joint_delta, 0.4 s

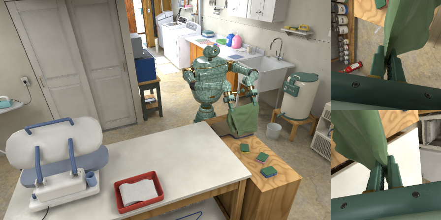R joints 96 13 -76 61 81 -90 -14, 716 -101 250, 61 -2 -79, 79 -1 61, 8. L joints 97 17 -79 66 83 -89 -14, 706 108 254, 62 -1 -79, -79 0 -62, 7. Torso joints 341. Base. Camera 2010 -907 1162, -84 17 -51, 25 97 -8

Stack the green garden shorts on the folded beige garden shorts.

R473477495441454567451498 L470482496453449562464497 B500500500
